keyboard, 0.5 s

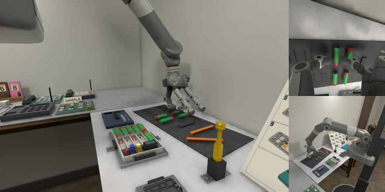R 150 242 697, 9 99 -14, 50 -17 -85, 21, tips 0 -24 158, 30 124 157, 0 21 161, -30 122 160. Camera 270, -1 24 97, 100 3 0

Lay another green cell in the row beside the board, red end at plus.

> f12 s1 x15 thumb 0 3 -1 middle 0 -5 0
